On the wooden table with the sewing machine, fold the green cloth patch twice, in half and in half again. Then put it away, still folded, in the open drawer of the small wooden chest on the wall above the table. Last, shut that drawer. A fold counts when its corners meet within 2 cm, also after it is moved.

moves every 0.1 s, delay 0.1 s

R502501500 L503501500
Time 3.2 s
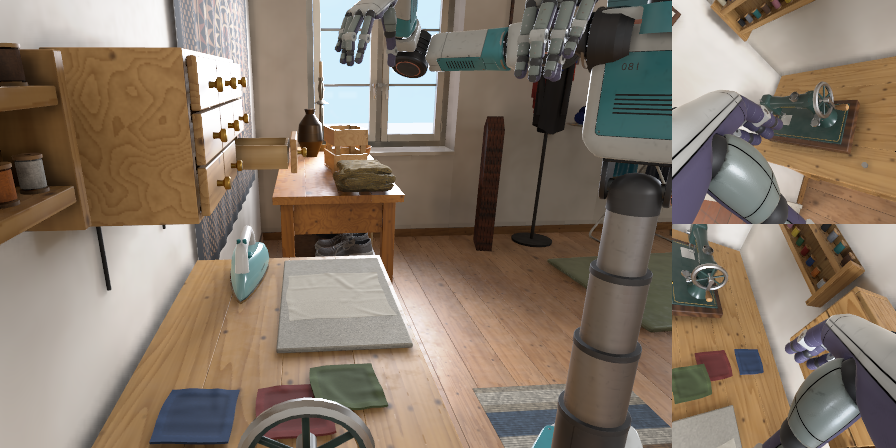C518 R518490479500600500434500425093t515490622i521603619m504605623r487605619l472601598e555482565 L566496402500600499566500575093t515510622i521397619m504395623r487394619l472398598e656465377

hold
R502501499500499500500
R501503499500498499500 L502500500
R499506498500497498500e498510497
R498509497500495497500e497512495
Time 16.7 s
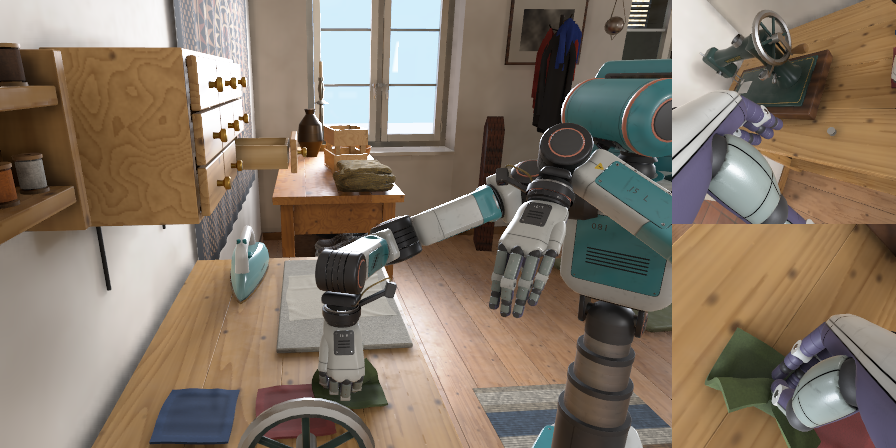C518 R506630424498583555503555417000t517551617i521566623m504565622r488561620l472563608e538586490 L566574402500600499566500575093t515510622i521397619m504395623r487394619l472398598e642564373

R504502490503501501500
hold
R501500501
hold
hold
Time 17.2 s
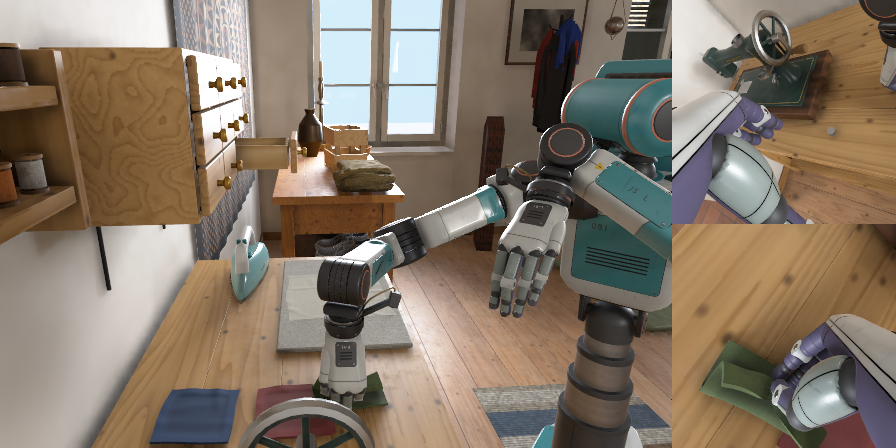C518 R507631422498582557502558418000t517551617i521566623m504565622r488561620l472563608e539585487 L566574402500600499566500575093t515510622i521397619m504395623r487394619l472398598e642564373

R502500500
Ri499508500m500509501r501506499
hold
Ri500509501m500509501r500507500
Ri500506500m500506500r499509500
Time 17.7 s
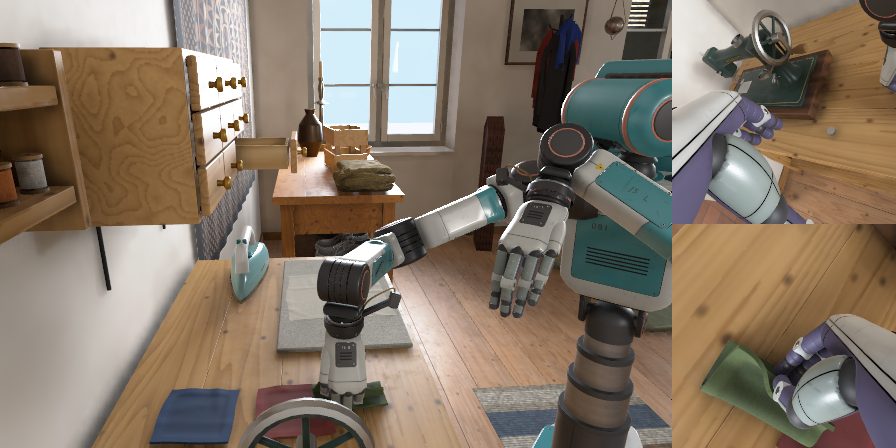C518 R507631422498582557502557418003t518555614i521574623m504574623r488567619l472563608e539585487 L566574402500600499566500575093t515510622i521397619m504395623r487394619l472398598e642564373

Rr499509500
Rr500508500
hold
hold
hold
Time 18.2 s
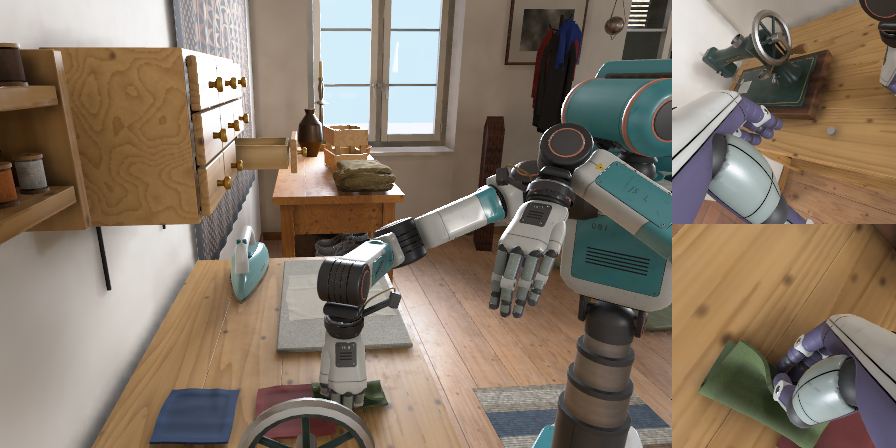C518 R507631421498582557502557418007t519556614i521577623m504577623r488578619l472563608e539585487 L566574402500600499566500575093t515510622i521397619m504395623r487394619l472398598e642564373

hold
hold
hold
R501501501
hold
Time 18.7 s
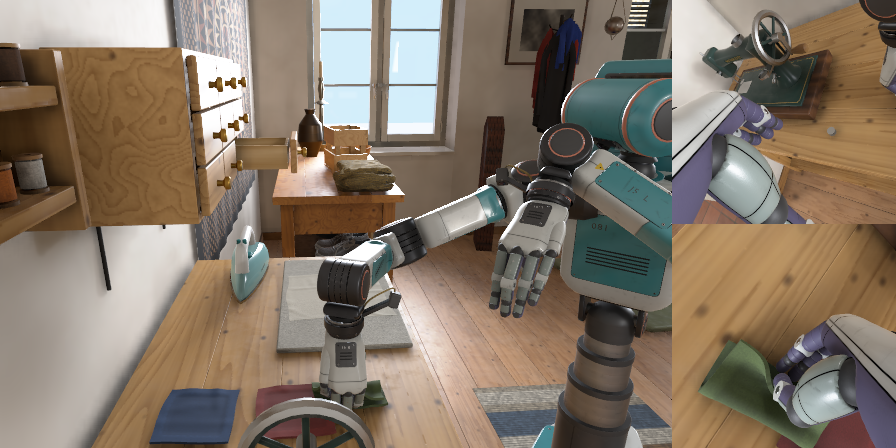C518 R507631422498582557502557418007t519556614i521577623m504577623r488578619l472563608e539585487 L566574402500600499566500575093t515510622i521397619m504395623r487394619l472398598e642564373

hold
hold
R503497493
R504494486
R505492485498502500500
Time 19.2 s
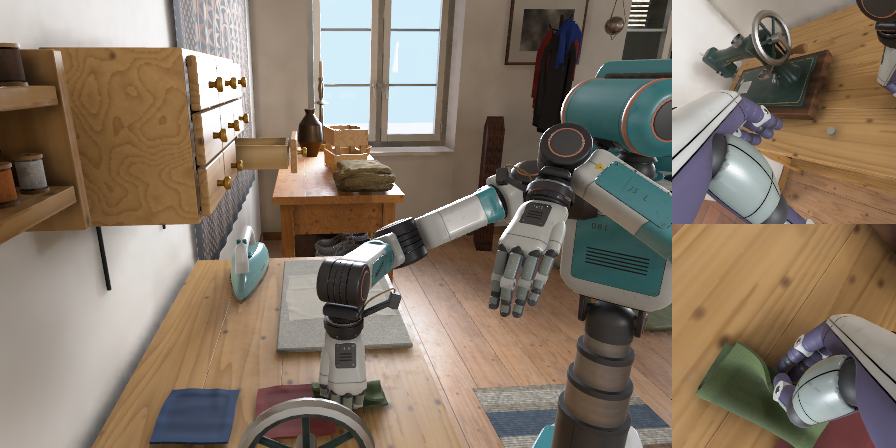C518 R507629418498582557502557418007t519556614i521577623m504577623r488578619l472563608e539584483 L566574402500600499566500575093t515510622i521397619m504395623r487394619l472398598e642564373

R504492490495505500500
R502491495493508501500
R501491498491509501500
R502491499491510501500
R501491500491510501500
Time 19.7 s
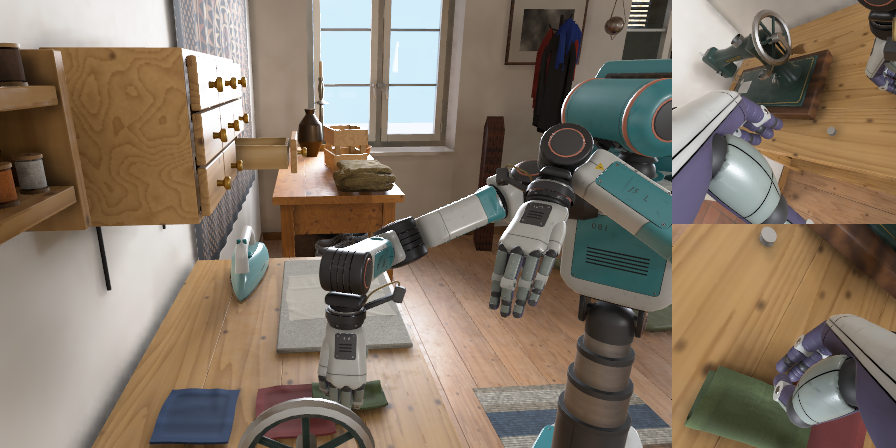C518 R507625415504588547491547412007t519556614i521577623m504577623r488578619l472563608e539585486 L566574402500600500566500575093t515510622i521397619m504395623r487394619l472398598e642564373

R501495500494506500500
R502499500
hold
hold
R502499503498508502500t498482506i500492500m500492500r500492500l500509500
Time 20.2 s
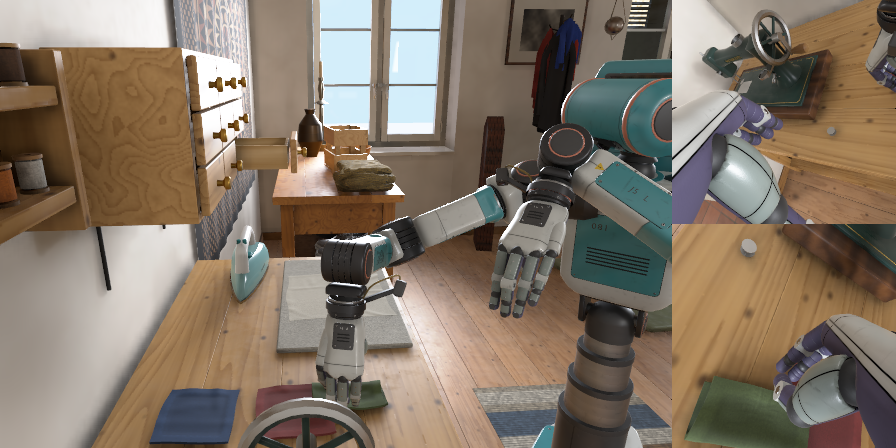C518 R508624414507591540484541410007t519556614i521577623m504577623r488578619l472563608e538586490 L566574402500600500566500575093t515510622i521397619m504395623r487394619l472398598e642564373

R502498505496516504500t497467508i500496500m500496500r500496500l500511500
R502497507496518505500t497466506i500501500m500501500r500501500l500511500
R503497506496517505500t498474502i500508500m500508500r500508500l501510499
R503498505495517505500t499483500i500510500m500510500r500510500l500511498e499502517
R502497506495518505500t500487500i500511500m500511500r500511500l500512497
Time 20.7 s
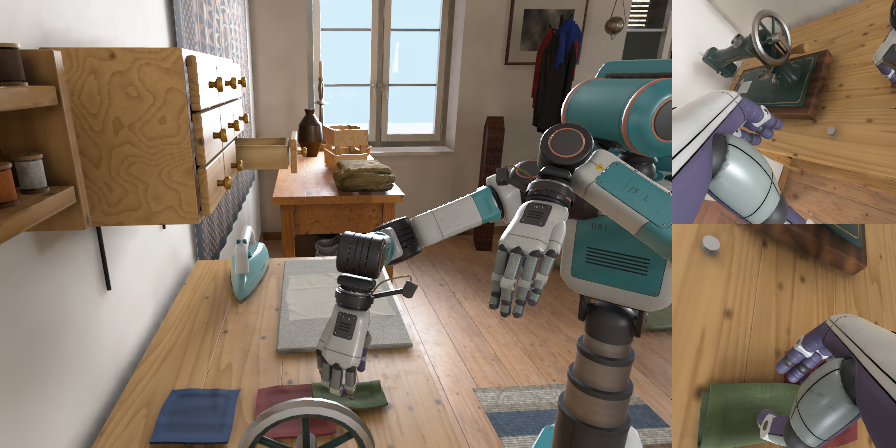C518 R508622417510595530453531417048t515516622i521580623m504580623r488580619l473580607e538588499 L566574402501600500566500575093t515510622i521397619m504395623r487394619l472398598e642563373

R502497506496518504500t500490500m500509500r500509500
R503498505496517504500i500505500l500506498
R503498505495517505500
R503497506495517505500
R503497506496517505500
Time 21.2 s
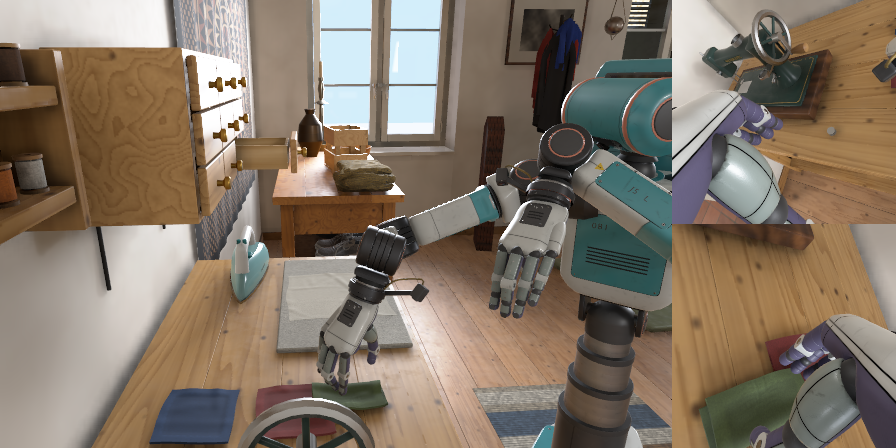C518 R509621420510598517426519436067t515507622i521588623m504589623r488589619l472590604e538590505 L566574402501600500566500575093t515510622i521397619m504395623r487394619l472398598e642563373

R503498505496518504500
R503498505496518504500
R503498506496517505500
R503497505496517505500
R503497505495517505500
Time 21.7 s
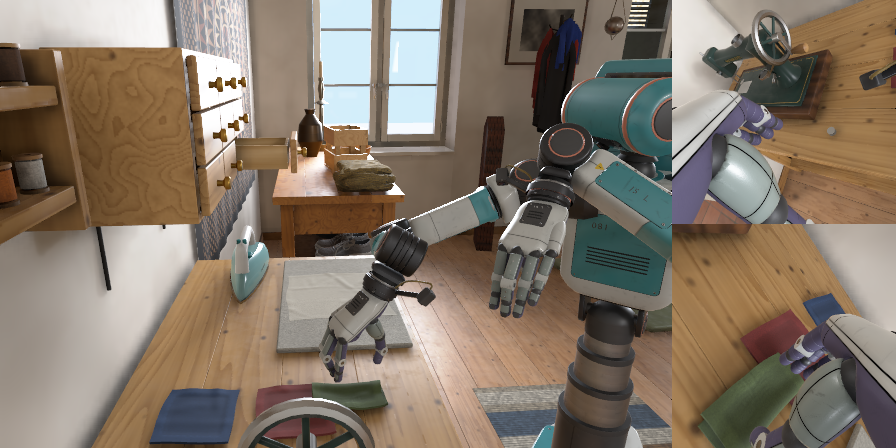C518 R509619422505600506407507463067t515507622i521588623m504589623r488589619l472590604e539593507 L566574402501600499566500575093t515510622i521397619m504395623r487394619l472398598e642563373

R504498505495517505500
R503498505496516504500
R502499503498510502500
hold
hold
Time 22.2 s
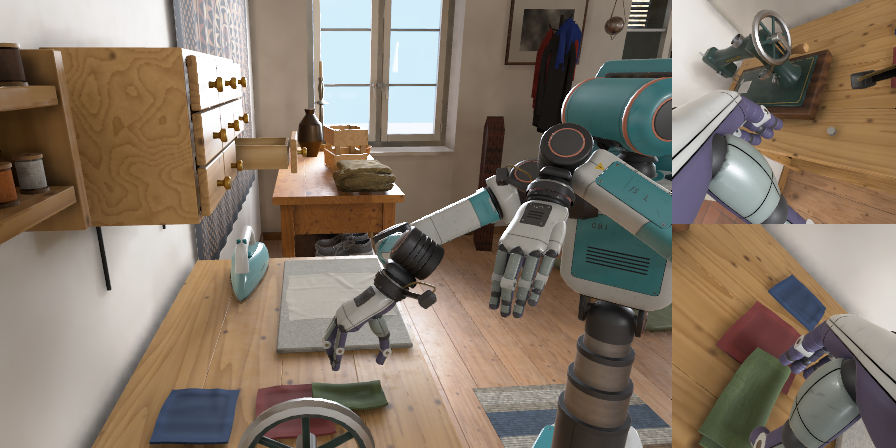C518 R509618424500600499401500485067t515507622i521588623m504589623r488589619l472590604e540595507 L566574402501600500566500575093t515510622i521397619m504395623r487394619l472398598e642563373

R503508490500501506500
R504516480499502512500e503508490
R505520476498502515500
R504519477498502515500
R504519483498502511500
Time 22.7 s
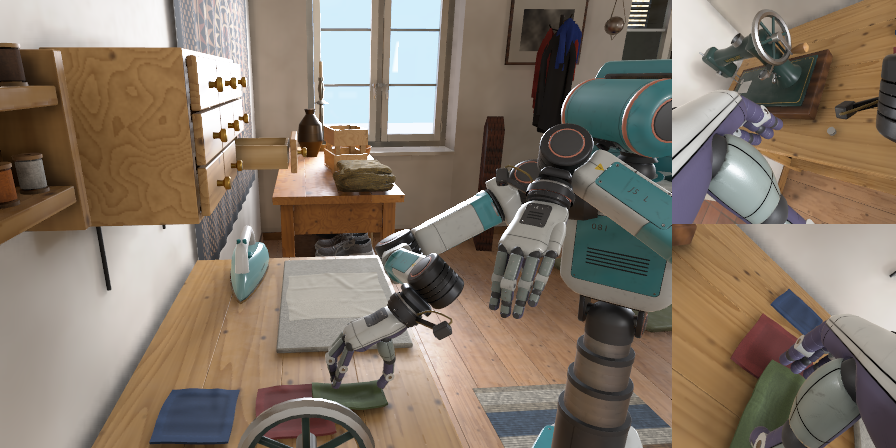C518 R510626415480598498403480488067t515507622i521588623m504589623r488589619l472590604e543600500 L566574402500600499566500575093t515510622i521397619m504395623r487394619l472398598e642564373

R503517490499501506500
R501515498500500503500
R502512502
R502508505
R502503507
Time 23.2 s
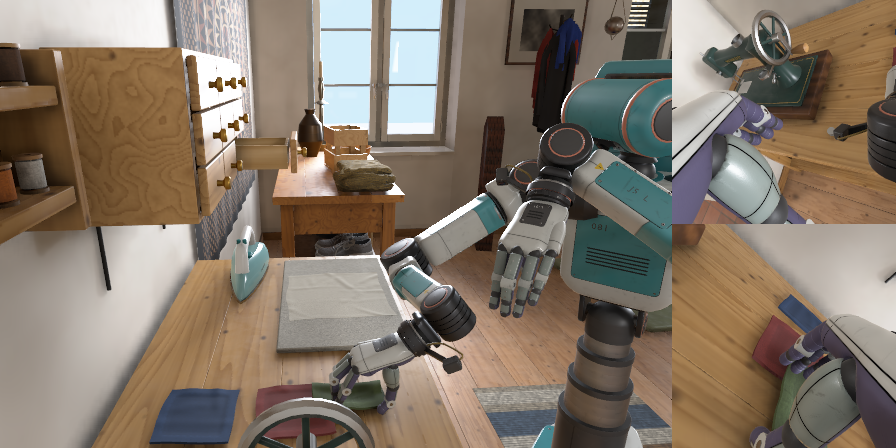C518 R510633413474597497404474489067t515507622i521588623m504589623r488589619l472590604e545603499 L566574402500600499566500575093t515510622i521397619m504395623r487394619l472398598e642564373

R502500507
R503500507
R503501507
R502501507
R502500504
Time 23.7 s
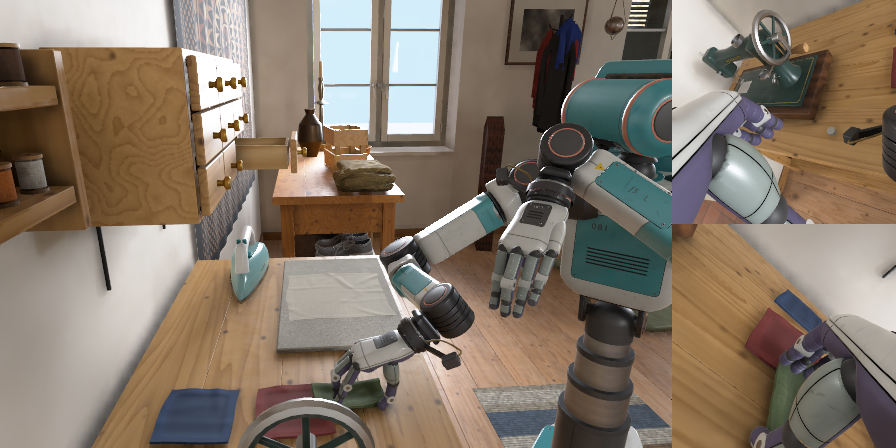C518 R511634417474597497404474489067t515507622i521588623m504589623r488589619l472590604e544603503 L566574402501600500566500575093t515510622i521397619m504395623r487394619l472398598e642564373

hold
hold
R502494497
R502488494
R502483498
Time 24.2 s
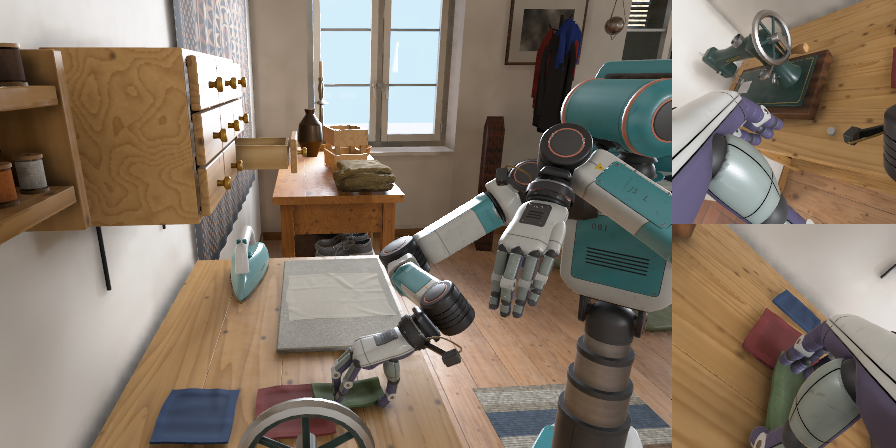C518 R511632416474597497404474489067t515507622i521588623m504589623r488589619l472590604e544603503 L566574402501600499566500575093t515510622i521397619m504395623r487394619l472398598e642564373

R500481505500500499500e494489506
R497484509501500493500
R496490511501500486500
R495495513502500483500
R495496514502500485500
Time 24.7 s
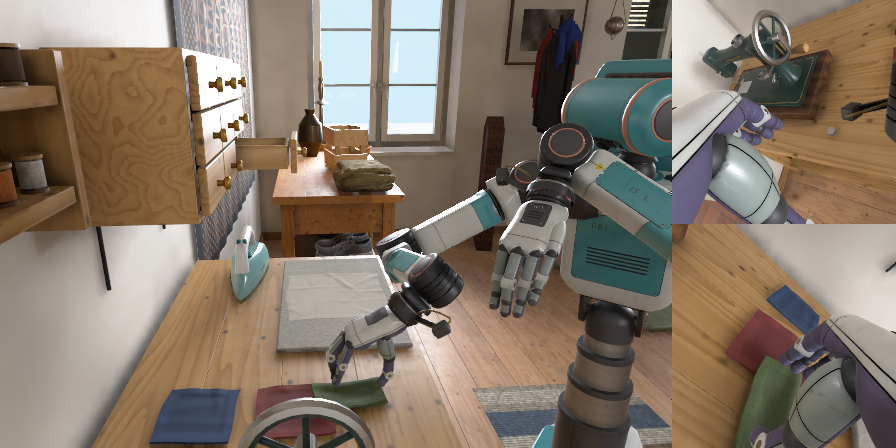C518 R510624420488599498401488489067t515507622i521588623m504589623r488589619l472590604e542598504 L566574402500600500566500575093t515510622i521397619m504395623r487394619l472398598e642564373

R497497509501500491500
R500499503
hold
hold
R497504490499498505500
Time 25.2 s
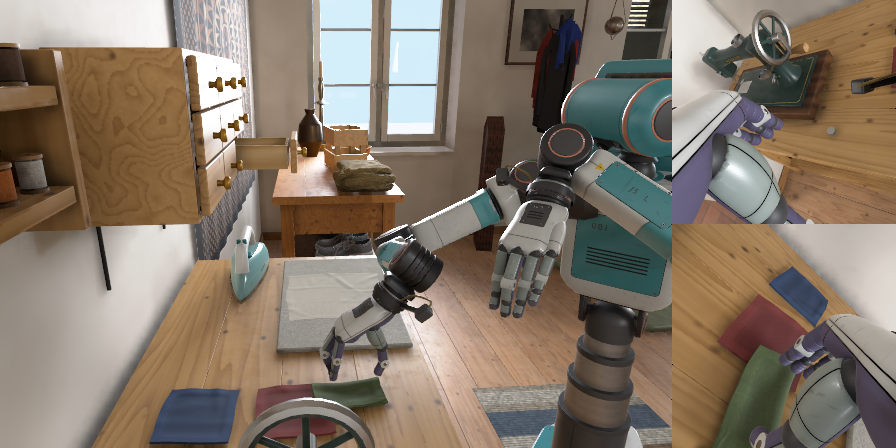C518 R508623423500600500401500489067t515507622i521588623m504589623r488589619l472590604e541596506 L566574402500600500566500575093t515510622i521397619m504395623r487394619l472398598e642564373

R492508480498495510500
R490511475498494512500
R490511475498494512500
R492512481498495510500
R495513489499497507500
